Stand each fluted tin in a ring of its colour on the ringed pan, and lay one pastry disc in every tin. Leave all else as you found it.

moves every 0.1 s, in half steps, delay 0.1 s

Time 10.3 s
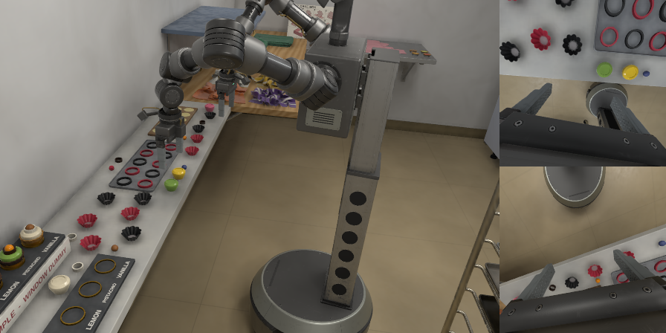C528 R483659668500600500472500404110e515544702 L446659556500600500528500596110e487558520

hold
R500494500 L500494500
R500480500e500480500 L500480500e500482500
R500464500e500464500 L500464500e500464500
R500458500e498456500 L502458500e498456500
R502468502e498466500 L502466500e498466500
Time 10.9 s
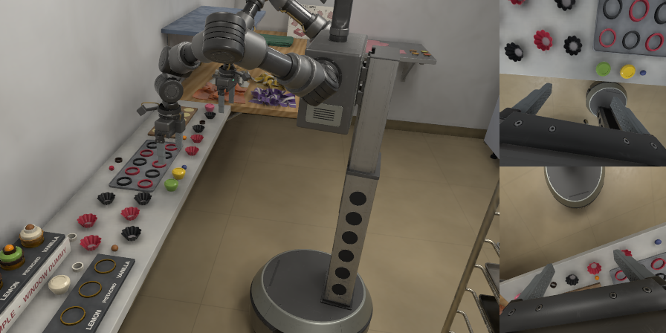C528 R483654668500600500472500404110e515541702 L446654556500600500528500596110e487555520

R500482502 Le500482498
hold
hold
hold
hold
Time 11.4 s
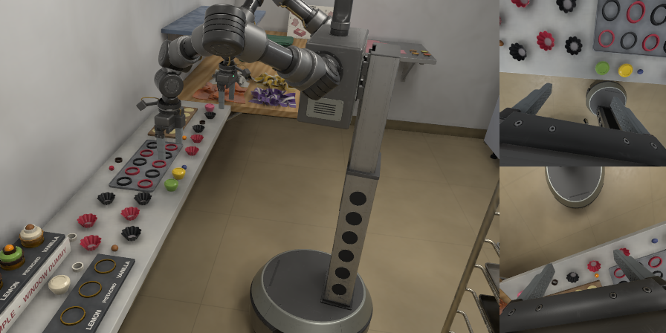C528 R483651668500600500472500404110e515536702 L446651556500600500528500596110e487550520

hold
B500500502
R500500500 B500500508
B500500517
B500500528
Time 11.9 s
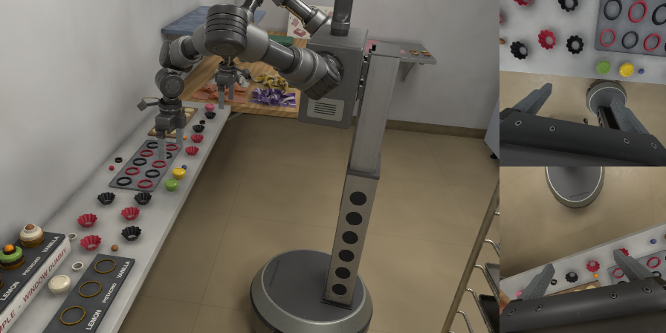C528 R483651667500600500474500404110e514536702 L447651554500600500527500596110e488550519

R501498496 L503500495 B500500538
B500500546
B500500554
R500500498 B500500561
B500500566
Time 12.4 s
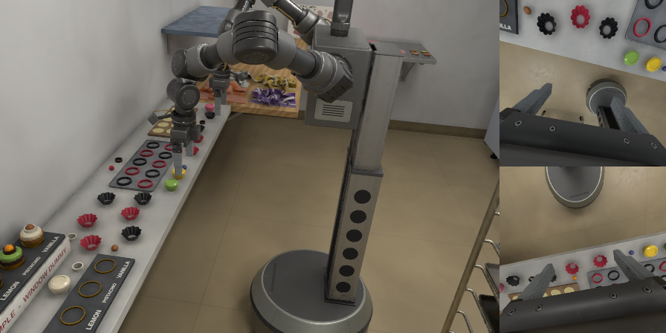C528 R478651648500600500490500401110e504536689 L462651531500600500510500599110e505550505

L502498498 B500500572
B500500576
B500500579
B500500581
B500500583
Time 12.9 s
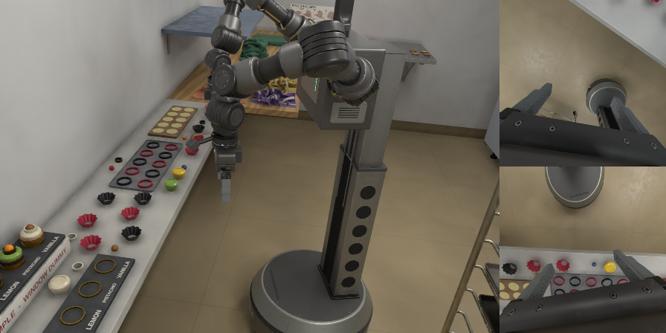C528 R477651616500600500518500402110e491536664 L494651499500600500482500598110e542550486

B500500581
B500500580
B500500576
B500500572
B500500566
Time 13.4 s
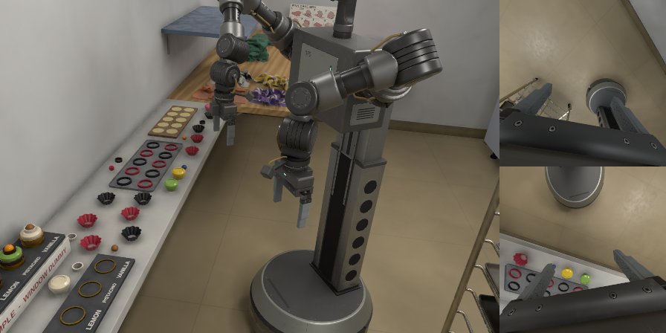C528 R486651583500600500546500411110e485536632 L537651476500600500454500589110e587550478

B500500561
B500500553
B500500545
L497500503 B500500536
L496500501 B500500526
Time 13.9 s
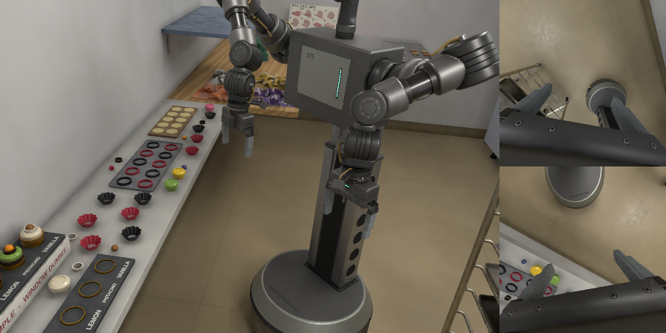C528 R497651562500600500563500422110e487536610 L569651468500600500437500578110e619550481

R497500503 L496498501 B500500516
R496500504 L496498501 B501500508
B507500510
R499500501 B519500522
R499502496 B534501539
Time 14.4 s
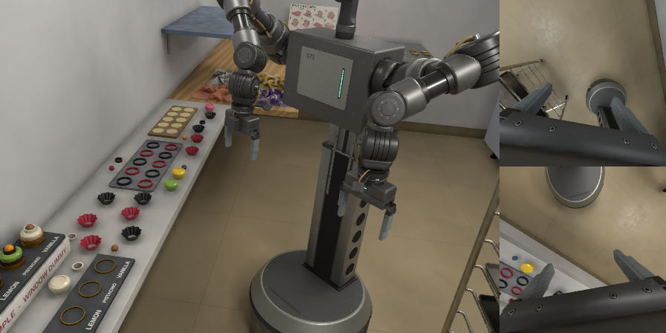C528 R500650557499600500567500426110e487536602 L576650467500600500433500574110e627550482

L499506493 B547502554
B555503563
L501506492 B558504567
R503500498 B557503565
B552503558
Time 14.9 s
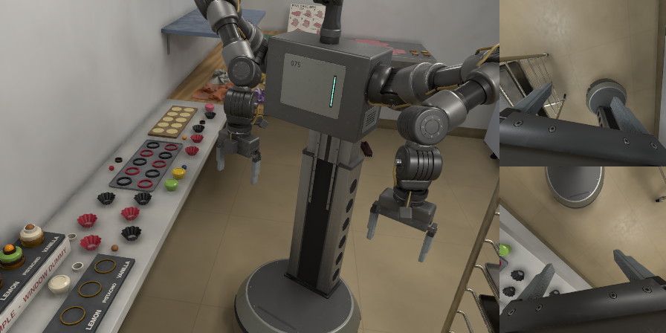C528 R499651517500600500582500443110e478536564 L594651446500600500418500557110e640550475

B541502547
R500498504 B528501533
L498496505 B513501514
R498496511
hold
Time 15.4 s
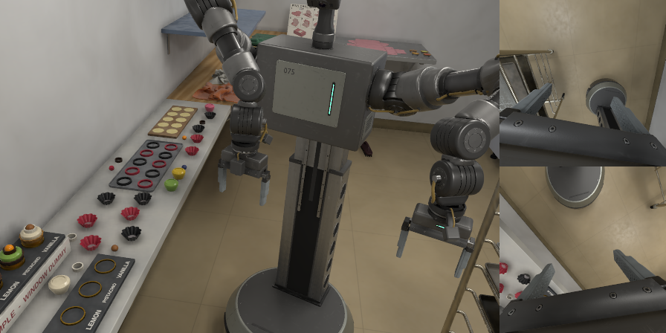C528 R503651494500600501589501453110e476536533 L605651436500600501412500547110e649550470

hold
R499500498
L500504494
hold
hold
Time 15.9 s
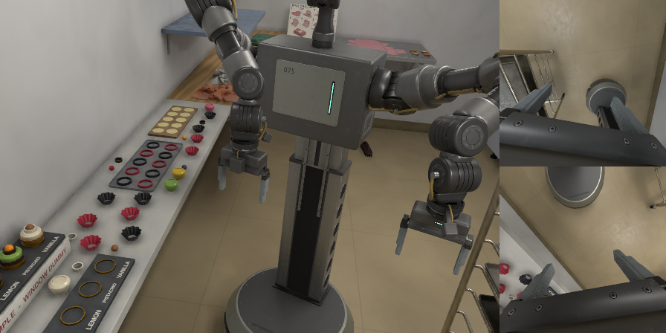C528 R503651496500600500588500453110e475536534 L605651437500600500412500547110e648550470

hold
R478508504500514500460e470514499 B500500500
R455520505500528500500e442528501
R429530504499536498500e416542504
R410536506499536498500e405550510
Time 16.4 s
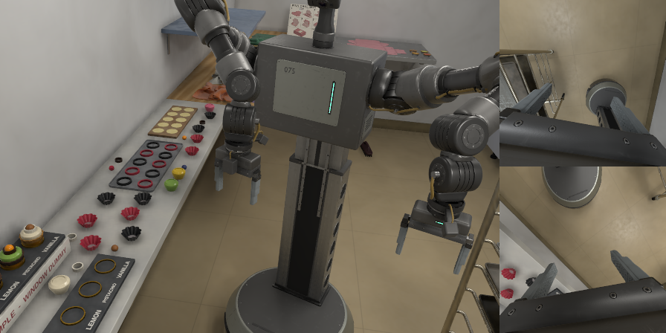C528 R497653497500600500582500443093e470539534 L605651437500600500412500547110e648550470

R404538511500536500500e399558515
R402540512501536502500e399562521
R401540510501536502500e406560528
R403540509500536500500e415562530
R403540509500534500500e425558533
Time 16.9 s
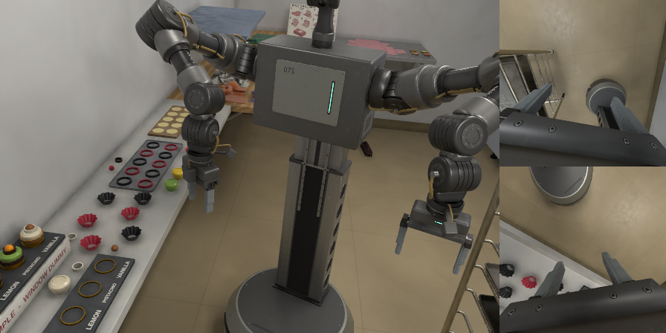C528 R473663499500600500560500420070e446553538 L605650437500600500412500547110e648550470

R403540509500534500500e434550536
R403540509499536503500e443550535
R403538509499536503500e442554539
R403538509500536500500e452548536
R403540509500536500500
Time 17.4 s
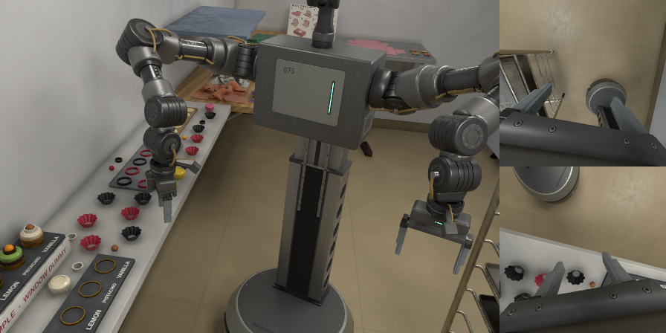C528 R448673501500600500532500405070e428567547 L605651437500600500412500547110e648550470

R407538508500536500500
R413534508498534501500e471540526
R430526507499534503500e473542525
R451520506501532502500
R474512504500522500500
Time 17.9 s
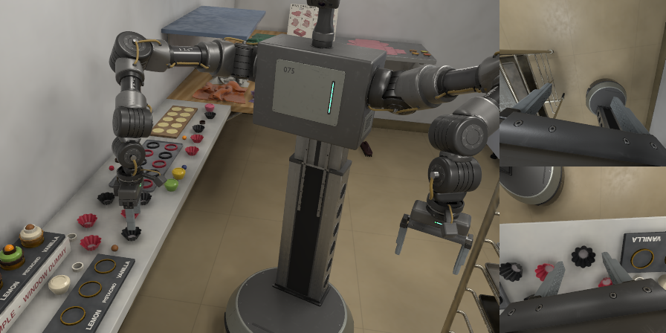C528 R427682503500600500502500400070e420578555 L605651437500600500412500547110e648550470

R491504499
hold
hold
hold
R501522502
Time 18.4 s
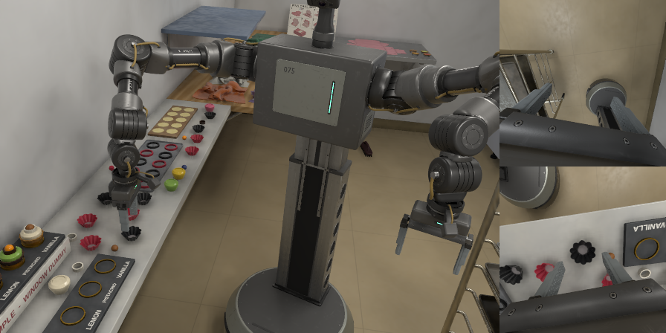C528 R425683503500600500495500400070e419580556 L605651437500600500412500547110e648550470

R503542501
R503548501
R500538500
R500528500
R501520502500502500480
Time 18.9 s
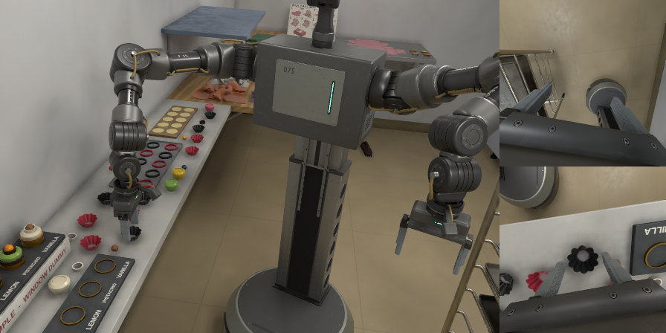C528 R425692504500600500496500400070e419585554 L605651437500600500412500547110e648550470

R500510500
hold
hold
hold
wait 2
R500474500500500500490
